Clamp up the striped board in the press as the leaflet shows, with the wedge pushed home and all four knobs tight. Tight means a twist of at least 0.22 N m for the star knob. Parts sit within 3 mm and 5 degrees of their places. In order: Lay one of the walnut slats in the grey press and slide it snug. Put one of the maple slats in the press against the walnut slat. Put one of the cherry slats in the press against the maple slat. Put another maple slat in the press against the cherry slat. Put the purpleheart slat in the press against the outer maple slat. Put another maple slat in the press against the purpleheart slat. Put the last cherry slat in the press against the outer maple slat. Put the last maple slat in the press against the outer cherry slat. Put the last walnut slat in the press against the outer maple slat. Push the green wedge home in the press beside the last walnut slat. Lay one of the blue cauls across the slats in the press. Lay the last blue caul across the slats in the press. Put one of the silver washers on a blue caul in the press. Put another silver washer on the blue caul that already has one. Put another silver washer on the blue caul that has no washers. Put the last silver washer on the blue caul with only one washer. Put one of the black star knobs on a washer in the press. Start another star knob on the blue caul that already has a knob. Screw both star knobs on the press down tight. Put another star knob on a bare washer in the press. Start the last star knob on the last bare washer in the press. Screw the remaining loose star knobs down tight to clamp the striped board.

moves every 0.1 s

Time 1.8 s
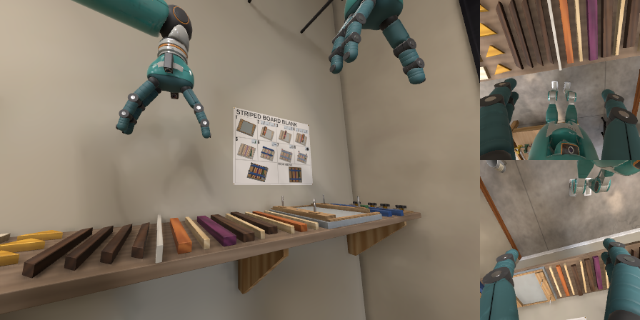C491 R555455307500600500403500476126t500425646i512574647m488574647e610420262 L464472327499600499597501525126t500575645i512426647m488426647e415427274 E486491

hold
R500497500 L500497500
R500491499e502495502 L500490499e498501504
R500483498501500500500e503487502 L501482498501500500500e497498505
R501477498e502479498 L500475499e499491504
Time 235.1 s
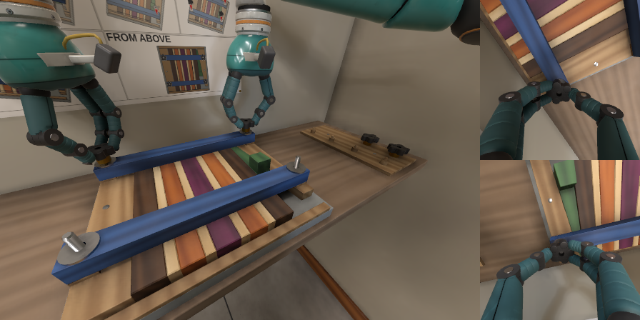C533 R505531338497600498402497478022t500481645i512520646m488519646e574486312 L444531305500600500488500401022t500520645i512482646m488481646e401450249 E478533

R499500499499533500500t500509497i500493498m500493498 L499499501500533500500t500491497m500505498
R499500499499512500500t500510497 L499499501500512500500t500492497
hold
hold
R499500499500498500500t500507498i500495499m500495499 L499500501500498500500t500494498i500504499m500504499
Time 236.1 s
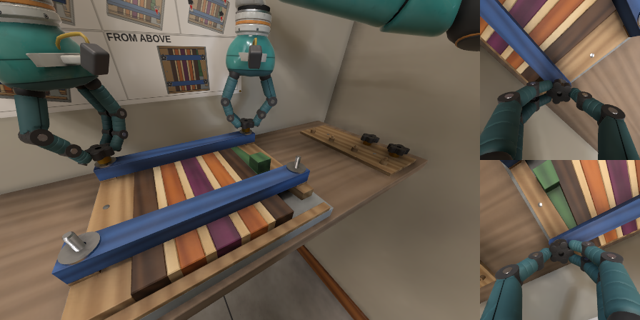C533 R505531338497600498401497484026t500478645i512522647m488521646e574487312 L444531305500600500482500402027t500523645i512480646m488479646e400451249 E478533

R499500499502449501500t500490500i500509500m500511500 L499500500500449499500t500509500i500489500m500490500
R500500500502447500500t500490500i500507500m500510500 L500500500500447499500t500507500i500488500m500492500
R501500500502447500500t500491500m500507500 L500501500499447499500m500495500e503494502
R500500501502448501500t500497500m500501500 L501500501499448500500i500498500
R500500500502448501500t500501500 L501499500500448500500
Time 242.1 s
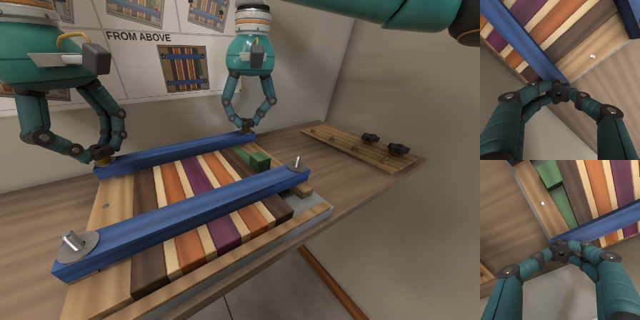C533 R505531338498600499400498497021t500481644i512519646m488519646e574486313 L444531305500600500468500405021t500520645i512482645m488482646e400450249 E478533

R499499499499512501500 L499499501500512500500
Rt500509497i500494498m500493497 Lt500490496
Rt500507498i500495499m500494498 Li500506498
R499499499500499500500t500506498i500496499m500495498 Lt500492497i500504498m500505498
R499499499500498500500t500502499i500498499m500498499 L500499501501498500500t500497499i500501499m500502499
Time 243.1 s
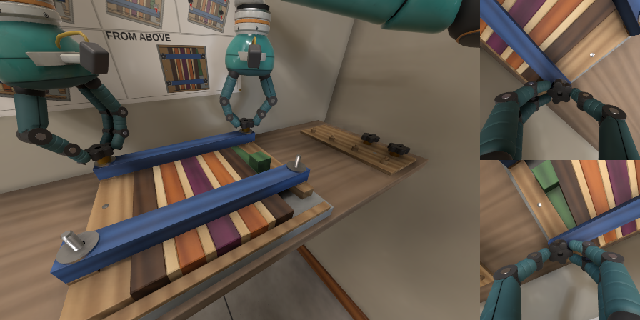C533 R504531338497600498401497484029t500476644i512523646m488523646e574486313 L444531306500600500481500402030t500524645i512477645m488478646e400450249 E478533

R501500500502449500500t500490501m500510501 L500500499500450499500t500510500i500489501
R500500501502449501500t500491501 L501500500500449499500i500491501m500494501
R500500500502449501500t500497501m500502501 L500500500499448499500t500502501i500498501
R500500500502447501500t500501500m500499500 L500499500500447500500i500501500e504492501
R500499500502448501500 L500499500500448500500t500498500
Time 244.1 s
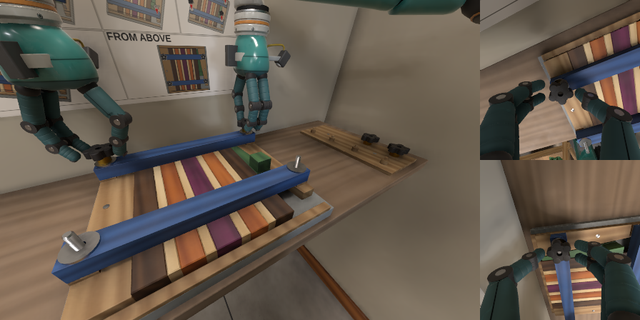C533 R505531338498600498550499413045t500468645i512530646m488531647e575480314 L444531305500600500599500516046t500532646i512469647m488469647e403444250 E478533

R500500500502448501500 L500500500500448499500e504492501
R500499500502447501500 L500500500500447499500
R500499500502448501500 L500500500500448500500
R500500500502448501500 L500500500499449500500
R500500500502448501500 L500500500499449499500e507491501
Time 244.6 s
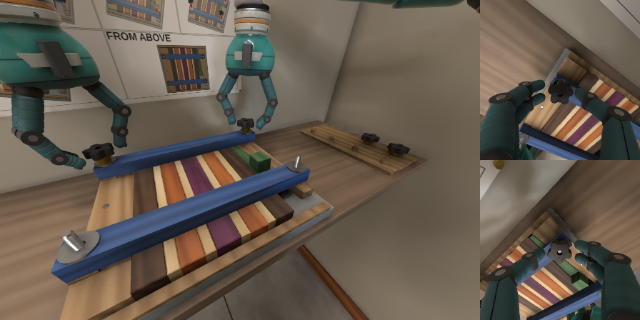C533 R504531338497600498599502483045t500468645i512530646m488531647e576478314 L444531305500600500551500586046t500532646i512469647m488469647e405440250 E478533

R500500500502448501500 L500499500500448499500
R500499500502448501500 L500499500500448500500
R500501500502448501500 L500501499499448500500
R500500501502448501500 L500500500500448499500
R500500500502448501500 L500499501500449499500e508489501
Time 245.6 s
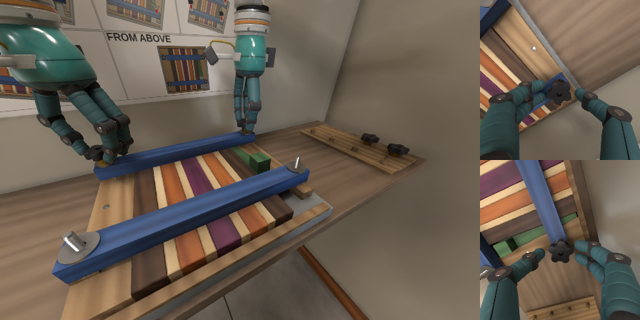C533 R504531338497600498473501596045t500468645i512530646m488531647e576475314 L444531305500600500401500510046t500532646i512469647m488469647e414431251 E478533

hold
R500500500500498500500 L500500500500498500500
hold
hold
R500500500500502500500t500504500i500497500m500496500 L500500500500502500500t500496500i500504500m500505500
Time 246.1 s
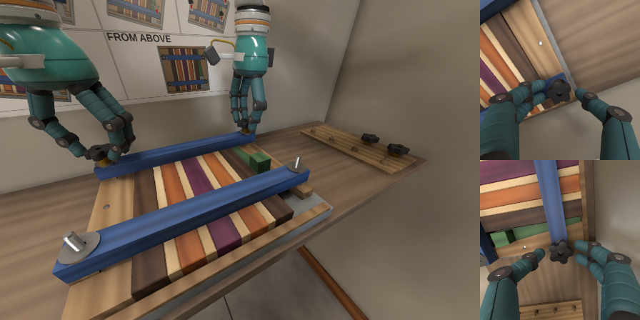C533 R504531338497600498463501593045t500468645i512530646m488531647e576475314 L444531305500600500400500500046t500532646i512469647m488469647e414430252 E478533

R500500500500503500500t500512500i500489500m500488500 L500500500500503500500t500488500i500512500m500512500
R500500500500504500500t500508498i500494499m500494499 L500500500500504500500t500491498i500507499m500507499
R500500500500506500500t500502500i500499500m500498500 L500500500500506500500t500498500i500502500m500503500
R500500500500510500500t500503500i500496500m500496500 L500500500500511500500t500498499i500502499m500502499
R500500500499517500500t500512497i500491498m500490498 L500500500500517500500t500486496i500510497m500511497
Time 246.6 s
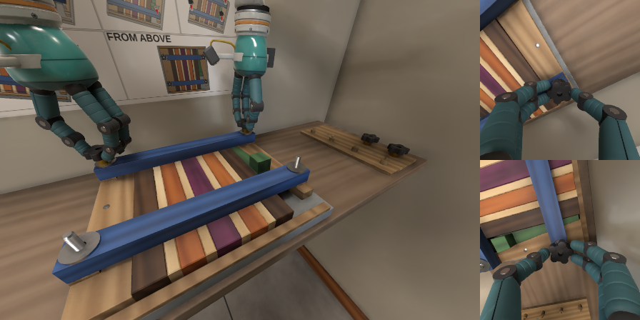C533 R504531338497600499473501596030t500476645i512524646m488523646e577475314 L444531305500600500401500511030t500524645i512477646m488477647e414431251 E478533

R500500500498532499500t500525490i500481494m500480494 L500500500500533500500t500476490i500519494m500519493
R500500500498546499500t500531484i500475490m500477490 L500500500500548501500t500472487i500520493m500524491
R500499500499552499500t500525487i500481492m500481492 L500499499501554501500t500479491i500514495m500516494
R501499500499553499500t500523489i500484494m500482493 L500499499501556501500t500479491i500515495m500515495e492507498
R501499500498554499500t500521491i500486495m500484494 L500499499500556501500t500483494i500511497m500511497
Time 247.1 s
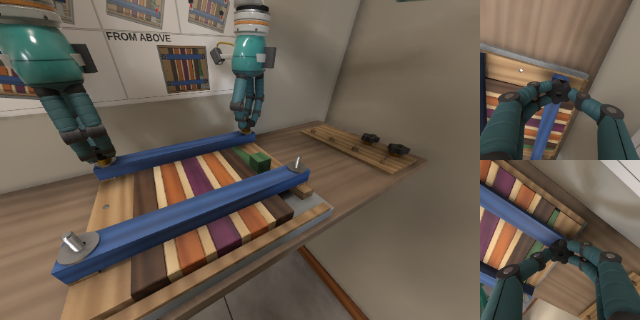C533 R504531338497600499550502587019t500481644i512518645m488518645e576476314 L444531306500600500441500581020t500519644i512482645m488482645e409435251 E478533

R501499500498554500500t500519492i500488496m500486495 L500499499500556501500t500482493i500512496m500512496
R501499500498554500500t500518493i500489497m500487496 L500499499500556500500
R501499500498553499500t500517493i500490497m500488496 L499499498500556501500t500483493
R502499500497553499500t500516494m500489496 L499499498501555501500t500485494i500510497m500510497e495506498
R502499499497554500500t500515495i500492498e500507499 L499500499501556501500t500486494i500509497m500509497
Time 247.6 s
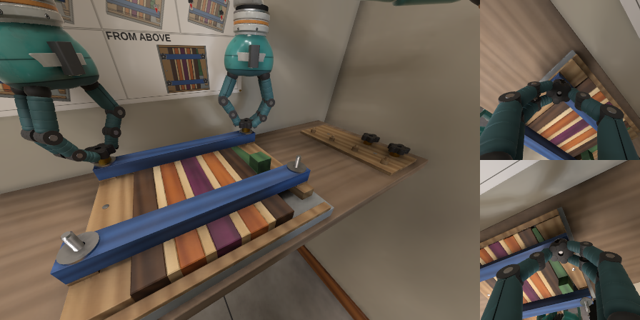C533 R504531338497600499599503515020t500480644i512518645m488518646e576478314 L444531305500600500530500595021t500520645i512482645m488482646e406440250 E478533

R502499499498554499500t500514495m500491497 L499499499500556500500t500487495i500508498m500507498
R501500499498553499500t500514495i500494499 L498499499500556500500t500488496i500507498
R501500499498553499500t500513496i500495499m500493498 L498499499501556501500m500506498e496506498
R501500498497553499500t500511496i500496499m500494498 L498499499501556501500t500488496i500506498
R501500498497554499500t500510496 L499500500500556501500t500489496i500505498m500505499
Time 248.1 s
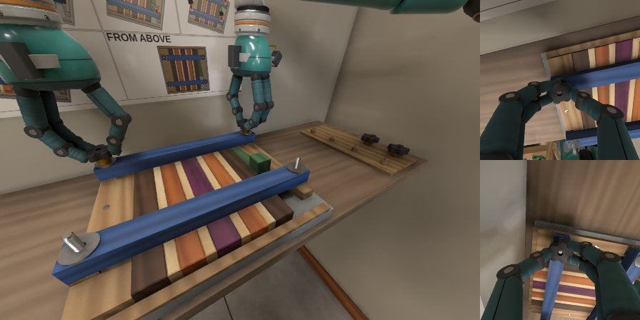C533 R504532338497600499567501426021t500479645i512518646m488518646e576480313 L444531305500600500597500523022t500521645i512482646m488483646e403445249 E478533

R501500498498554499500t500509497i500497499m500495498 L498500500500556501500m500504499
R501500498498553499500i500498499m500496498 L498499500501555500500t500490497e496504499
R500500498497553500500 L498499500501556500500i500504499
R500500498497553500500 L498499500501556501500t500491497m500504499
R500499498497553499500 L499499500501555501500
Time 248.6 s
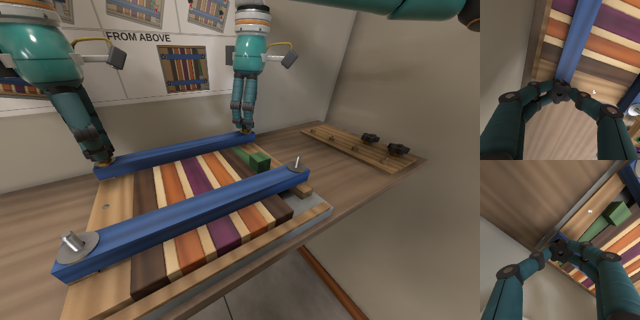C533 R504531338497600499474498403022t500480645i512518646m488518646e575483313 L444531305500600500569500428022t500521645i512482646m488482646e401448249 E478533

R500499498497553499500t500510497i500496499m500494498 L499500500500556501500m500503499e499504500
R500500498498553500500i500495499m500493498 L499499501500553501500
R499500498498553500500 L499499501500533500500t500492497
R499500498497550500500e497509498 L499500501501512500500
R499500498498531500500t500508498i500496499m500493498
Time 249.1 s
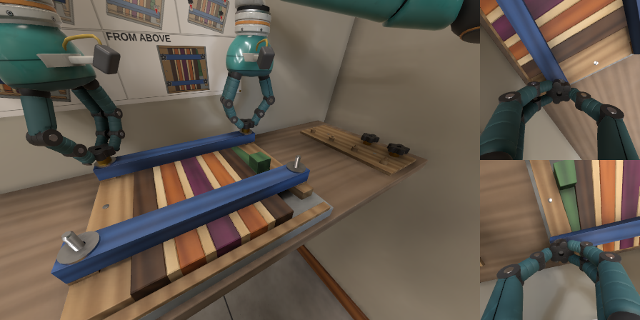C533 R505532338497600499403497477021t500480645i512519646m488519646e575486313 L444531305500600500495500400022t500521645i512482646m488482646e400450249 E478533

R499499499499511500500t500507498m500495498
L499499501500500500500
R498500499t500506498i500497499m500495498 Lt500491497i500505498m500504499
Rt500505498m500496499
Rt500504499i500498499m500497499 Lt500493497i500504498m500503499
R499500499500499501500t500502500i500499500m500499500 L499500501500498500500t500498500i500501500m500501500
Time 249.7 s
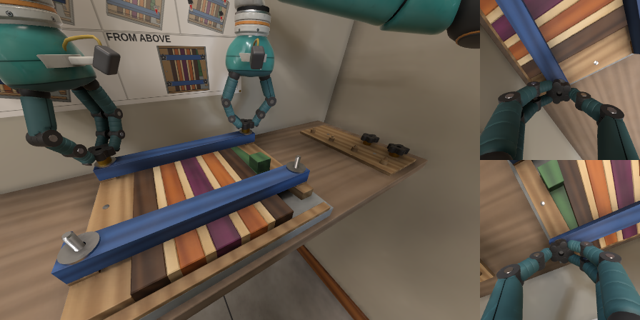C533 R505532338498600498401497486022t500480645i512519646m488519646e574486313 L444531305500600500495500400022t500521645i512481646m488482646e400450249 E478533

R499501499500497501500t500499500i500501500m500501500 L499500501500496500500t500501500i500499500m500499500
R499501499500493500500t500498500i500502500m500502500 L499500500500493500500t500502500i500498500m500498500
R499501499500487500500t500497500i500504500m500504500 L499501500500488500500t500503500i500496500m500496500
R499501499501471501500t500496500i500505500m500505500 L499501500500472500500t500504500i500495500m500495500
R500500499502455501500t500490500i500510500m500511500 L499500500500455500500t500509500i500489501m500488500
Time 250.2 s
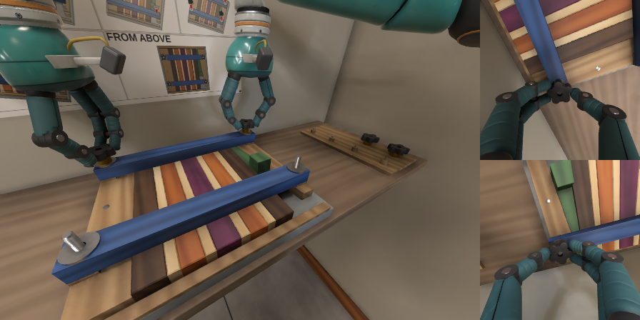C533 R505532338497600498407496463030t500476646i512523646m488524647e575486313 L444532305500600500518500402030t500525645i512477646m488478646e401450249 E478533

R500499500502449501500t500490500i500508500m500510500 L500500500500448499500t500509500i500489500m500491500e502492500
R499499500502447501500t500492500m500507500 L500500500500447499500i500492500
R500501500502447500500t500498500m500501500 L500500500500447500500t500501500i500498500
R500500501502451500500t500501500 L501500500500451500500
R500500501501469501500t500502500m500498500 L501500500500469500500i500502500
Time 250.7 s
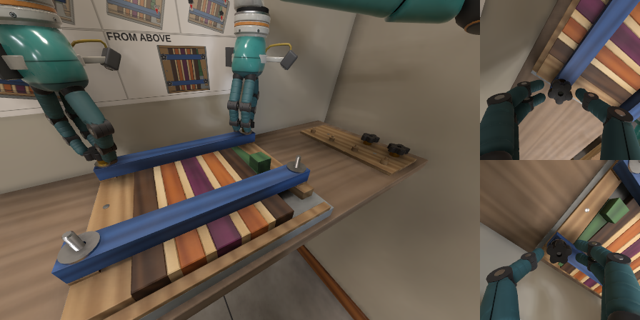C533 R504532338498600498477498403047t500467646i512530647m488532647e575483313 L444531305500600500591500458047t500532645i512468646m488470646e402447249 E478533

R500499500501488501500
hold
L499499500500500500500
R500500500t500504500i500496500m500496500 Lt500496500i500504500m500504500
Rt500512500i500488500m500488500 Lt500488500i500511500m500512500
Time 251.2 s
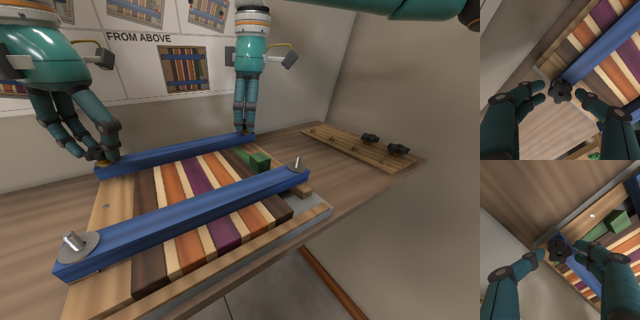C533 R504532338497600499487498401044t500469646i512530647m488530647e575482313 L444531305500600500594500467044t500531645i512470646m488470646e402447249 E478533

Rt500512500i500488500m500488500 Lt500488500i500511500
Rt500508498i500494499m500493499 Lt500497500i500502500m500502500
Rt500519492i500487495m500486495 L500500500t500488495i500508497m500507497
Rt500523490i500485494m500485494 Lt500479491i500514495m500513495
R500500499500501500500t500523490i500485494m500485494 L499500500500501500500t500485494i500509497m500509497
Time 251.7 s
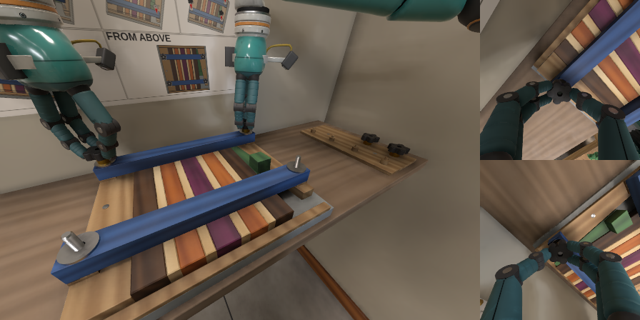C533 R504532338497600499487498401021t500479644i512517645m488518645e575483313 L444531305500600500594500467023t500521644i512482645m488481645e402447249 E478533

R500499499499506500500t500523490m500486495 L499499500500506500500t500483493i500510497m500511497
R500499498499512500500t500522490 L498499500500512500500t500480491i500511496m500512496
R500499498499523499500 L498499500500523500500t500477489i500514495m500515494e499500499
R500499498499533499500t500521490 L498499500501532500500t500475487i500515494m500516493
R500499498498538499500 L498499500501537500500t500474487i500516493m500517493
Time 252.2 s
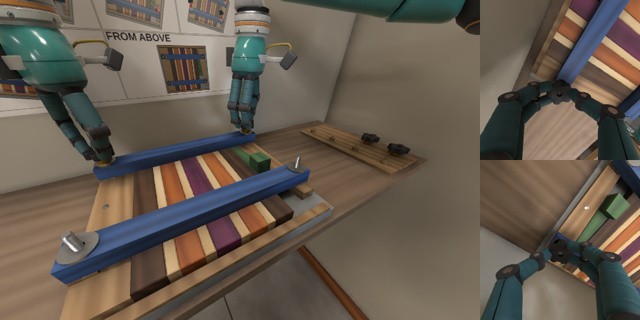C533 R505532338497600499456498410020t500480644i512517645m488517645e575483313 L444532305500600500580500439021t500520644i512483645m488483644e402447249 E478533

R500499498498538500500 L498499500500538501500t500471486i500519493m500519493
R500499498498539500500 L498499501500539501500i500520492m500520493
R499499498499539499500 L499499501501538500500
R499499498498539499500 L499499500501539500500m500519493e499501499
R499499499498537500500 L499499500500537500500t500473487i500518493m500517493
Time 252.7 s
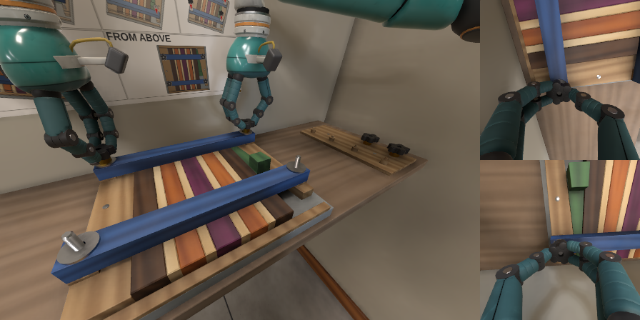C533 R505532338497600499409497459020t500480644i512517645m488518645e575485313 L444532305500600500523500403020t500520644i512483645m488483645e401450249 E478533

R499499499499524500500 L499499501500524501500t500474488i500518493
Lt500475488i500518493m500516493
Lt500476489i500517494m500515494
Rm500484494
hold
Lt500476490i500516494
Lt500477490
Lm500514495
Rt500516493i500489496m500488495 Lt500482493i500512496m500511496
Rt500506498i500496499m500496499 Lt500494498i500504499m500504499
Rt500499500i500501500m500501500 Lt500501500i500499500m500499500
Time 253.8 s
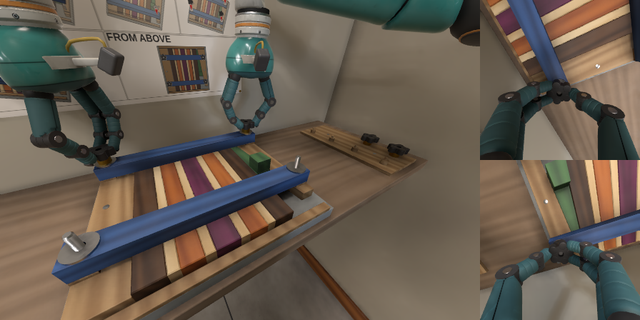C533 R505532338497600499403497477022t500479644i512518645m488519645e575486313 L444532305500600500504500400022t500522645i512482645m488483645e401450249 E478533

Rt500498500i500502500m500502500 Lt500502500i500498500m500498500
Rt500498500i500503500m500503500 Lt500502500i500497500m500497500
Rt500497500i500505500m500504500 Lt500503500i500496500m500496500
Rt500493500i500511501m500510501 Lt500507500i500490501m500489501
R500500500500501500500t500492500i500512501 Lt500508500i500489501m500487501
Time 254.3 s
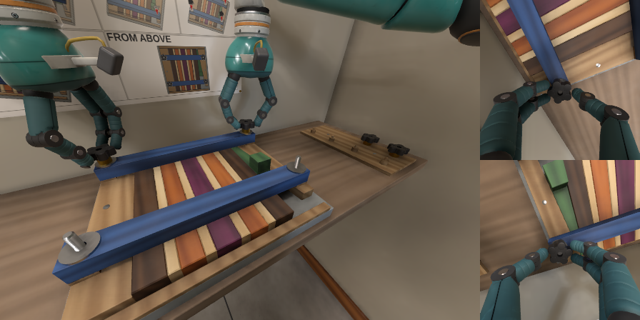C533 R504532338497600498402497478033t500473645i512523645m488524646e575486313 L444532306500600500503500400033t500527645i512476646m488478646e401450249 E478533

Rt500495501i500508501m500506501 Lt500505500i500493501m500490501
Ri500503500 Lt500501500i500498500m500497500
R500498500 L500499499
R500492500t500501500i500499500 L500492500m500501500
R502484500 L499484499500498500500
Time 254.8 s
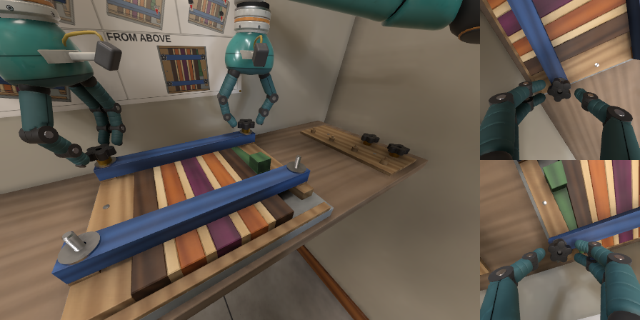C533 R504530338497600498402497479044t500469646i512530646m488530647e574485313 L444529305500600500503500400044t500531645i512470646m488470646e401449249 E478533

R511482501500497500500 L495481492500490499500
R522484503500493500500e520483500 L489482484500479499500
R536492504500489500500e532484496 L482488475500467500500
R546498506500486499500 L477494468499458500500
R550502506500484499500 L475497465499454499500e478487467
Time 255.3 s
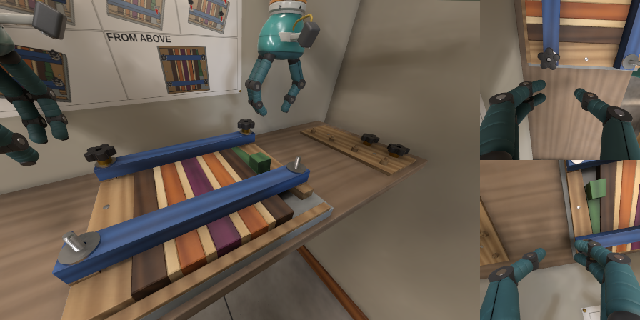C533 R522525340498600498408498462044t500469646i512530646m488530647e587479311 L436523293500600500554500416044t500531645i512470646m488470646e393443238 E478533

R550503506500484500500 L474498465499454499500
R551503507501485500500 L475498466499453500500
R551502507501485499500 L475497466499453500500
R550502507501484499500 L475498465500453500500
R550503507500484499500 L474498465500453500500e486493459
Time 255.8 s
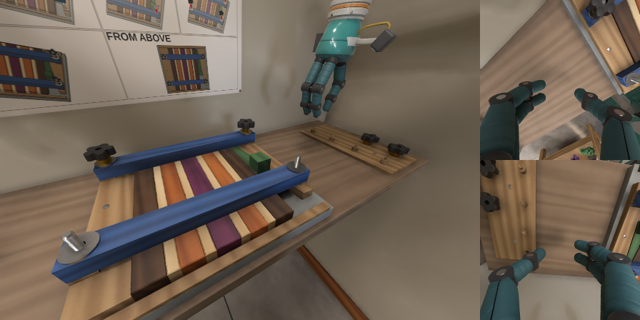C533 R549526344499600499423498436044t500469646i512530646m488530647e608474302 L422521274500600501599500488044t500531645i512470646m488470646e383438218 E478533

R551503506500484499500 L475498466499454499500e489494460
R550504507501484500500 L478498469499458499500e490498461
R549509507501484500500 L483499476499468500500e494499471
R548514507501484499500 L488499484499479500500
R544520506501485499500 L494499493500489500500
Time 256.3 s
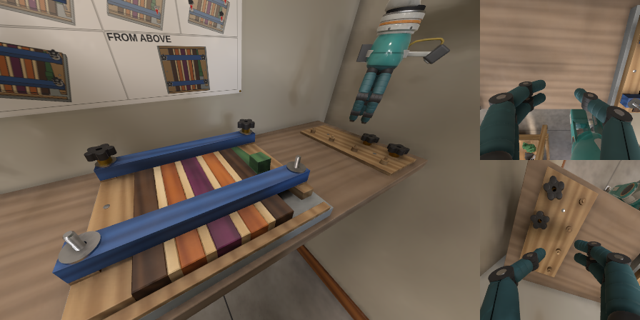C533 R576531348500600499445499416044t500469646i512530646m488530647e622469291 L413521261500600500589499546044t500531645i512470646m488470646e379437200 E478533

R540523506501486500500
R530519504501489500500
R520512503501492499500
R509506501
R503502500500499500500
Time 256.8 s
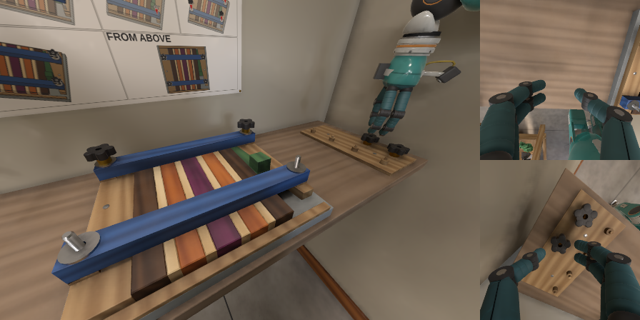C533 R587538349500600500458500409044t500469646i512530646m488530647e626468286 L413521261500600501588500547044t500531645i512470646m488470646e378437199 E478533

R500500500
hold
hold
R500508500
R501516500
R501519500
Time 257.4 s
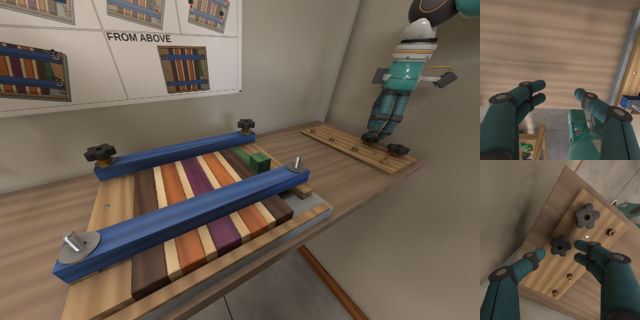C533 R588541349500600500458500409044t500469646i512530646m488530647e626470287 L413521261500600500588500547044t500531645i512470646m488470646e378437199 E478533

R501516501
R500509500
R500504500
hold
R500500500
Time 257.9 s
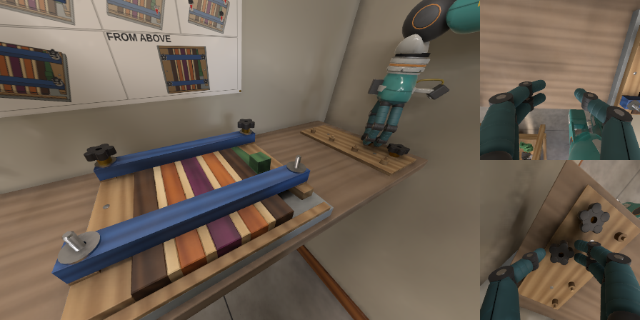C533 R588546349500600500458500409044t500469646i512530646m488530647e625472287 L413521261500600501588500547044t500531645i512470646m488470646e378437199 E478533

Rt500504500i500496500m500496500
Rt500511500i500489500m500489500
Rt500509498i500494499m500493499
Rt500502500i500499500m500498500
Rt500503500i500496500m500496500
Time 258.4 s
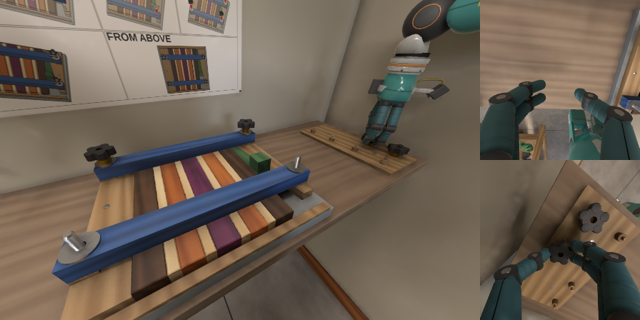C533 R588546349500600500458500409029t500477645i512523646m488523646e626472287 L413521261500600500588500547044t500531645i512470646m488470646e378437199 E478533

Rt500498501i500497501
Ri500496500
Rt500508498i500496499m500495499
Rt500521492i500488496m500488496
Rt500529486i500481492m500480491
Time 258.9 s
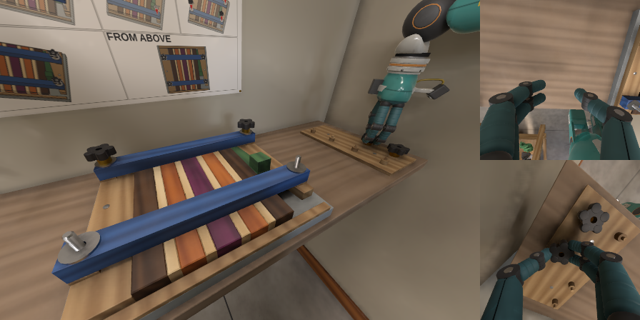C533 R588546349500600500458500409021t500481644i512520646m488519647e626472287 L413521261500600500588500547044t500531645i512470646m488470646e378437199 E478533

R500499500t500522490i500483494m500482493
R500491500t500518492i500484494
R498482499t500516494i500486495m500484494
R490472493500498500500i500487496m500485495
R481466487499494500500t500515495i500488496m500486495
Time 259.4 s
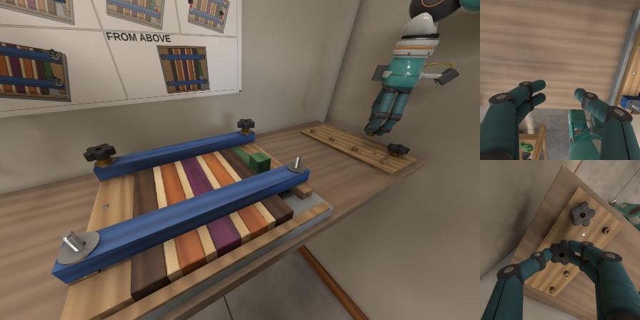C533 R586539348500600500459500409020t500481644i512519646m488519646e626468286 L413520261500600500588500547044t500531645i512470646m488470646e378437199 E478533

R472464482499491500500t500514495m500487496
R466468479500490500500i500490497m500488496
R462474476500490500500t500513495i500491497m500489496
R460480474499489500500t500512496m500490497
R457488473499489500500t500511496i500492497
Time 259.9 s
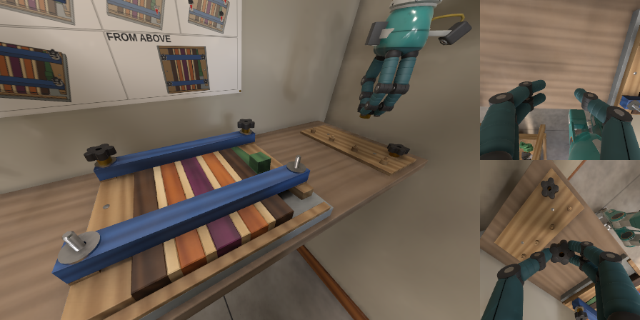C533 R568523336500600500477500403021t500481645i512519646m488519646e624464288 L413521261500600500588500547044t500531645i512470646m488470646e378437199 E478533

R455495472500490500500i500492498
R454499471500490500500t500510497m500491497
R454500472499489500500i500493498
R455501472499489500500
R455501472500490500500t500509497m500492497
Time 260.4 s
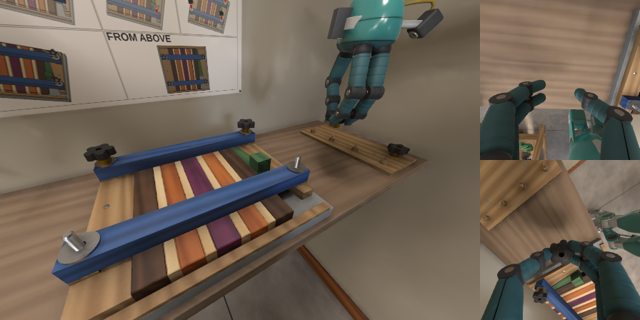C533 R541522320501600500498500400021t500481645i512519646m488519646e613472298 L413521261500600500588500547044t500531645i512470646m488470646e378437199 E478533

R454501471500490501500i500494498
R454500471499489501500t500508497m500493498e462510522
R455500472499489500500i500495498e459503522
R455501472500490500500e455501520
R454501472500490500500e453496518
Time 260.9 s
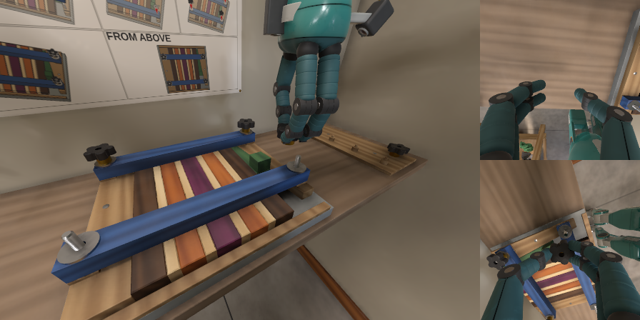C533 R516522304500600500518500402021t500481645i512520646m488519647e592476310 L413520261500600500588500547044t500531645i512470646m488470646e378437199 E478533

R454500472500490500500e450496515 L500500500
R456500472499490500500e449501511
R455501471499489501500e448497508
R455500472500489501500t500509497i500493498m500492497e447490505
R455500472500490501500e446493501
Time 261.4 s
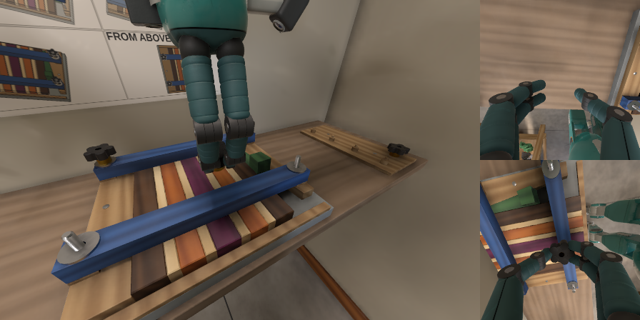C533 R492522289500600500537500407021t500481645i512519646m488519646e563473316 L413521261500600500588500547044t500531645i512470646m488470646e378437199 E478533

R454501471500490500500e445499496
R454500471500490500500
R456500472500490501500
R459501474500490501500
R468500480500492501500
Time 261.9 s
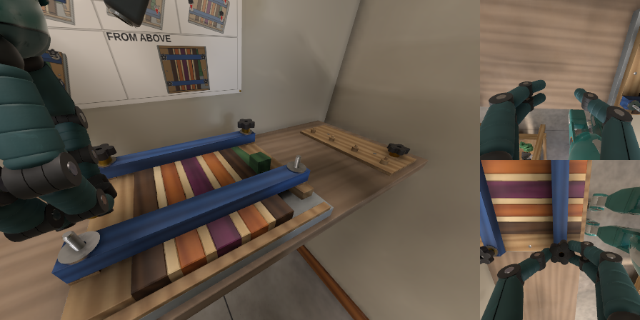C533 R470523275501600500552499415021t500481645i512519646m488519646e535473310 L413521261500600500588500547044t500531645i512470646m488470646e378437199 E478533

R478500487500495501500
R490500494
R497500498
hold
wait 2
R500504501499500500500
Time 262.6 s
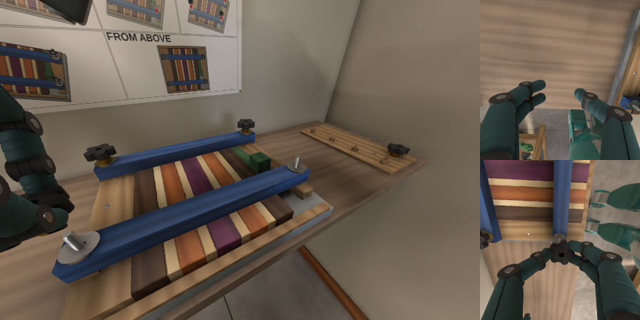C533 R464523271500600500556500417021t500481645i512519646m488519646e529472308 L413521261500600500588500547044t500531645i512470646m488470646e378437199 E478533

R500508502498500501500
R500510503
R499510502
R499508500
R500506500
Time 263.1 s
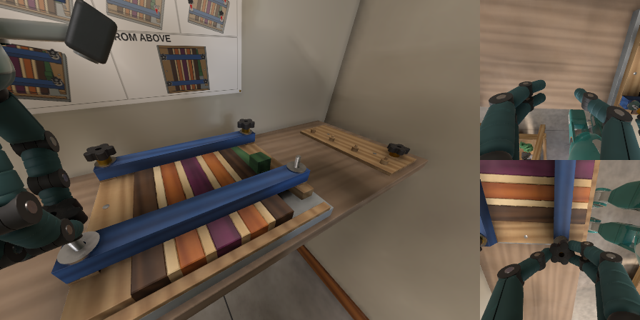C533 R464528272499600498556499417021t500481645i512519646m488519646e530476308 L413521261500600500588500547044t500531645i512470646m488470646e378437199 E478533

R500503500
hold
hold
R500503500i500495499m500493498
R500505500t500508497
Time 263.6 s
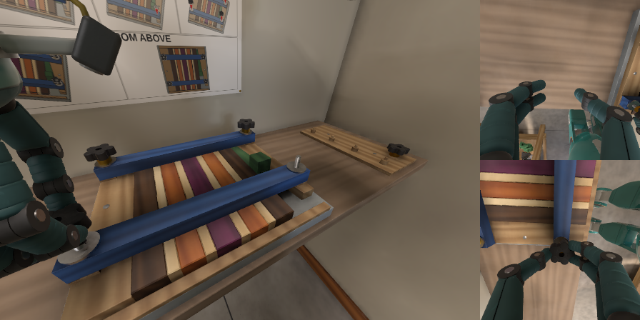C533 R464529272499600498556499417021t500481645i512519646m488519646e530476308 L413521261500600501588500547044t500531645i512470646m488470646e378437199 E478533

R500507500t500507497i500496499m500494498
R500506500500502500500t500506498
R500504500500511500500m500495498
R500502500499523500500m500494498
R500501500499537499500t500508497i500495499m500493498
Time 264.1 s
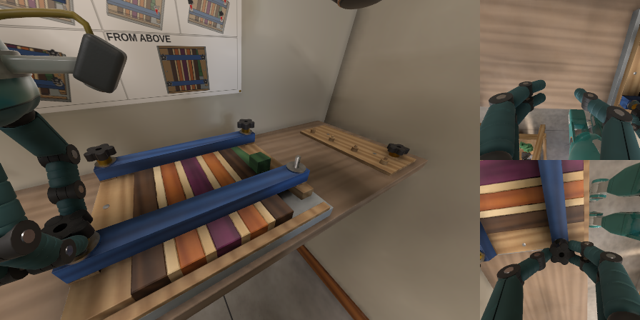C533 R464531272499600497535498406022t500481645i512520646m488519646e530478308 L413521261500600501588500547044t500531645i512470646m488470646e378437199 E478533

R499501500499548499500
R499501500500553499500t500509497i500494499m500492498
R499501500500551499500
R498501500499532499500
R498501500499513500500
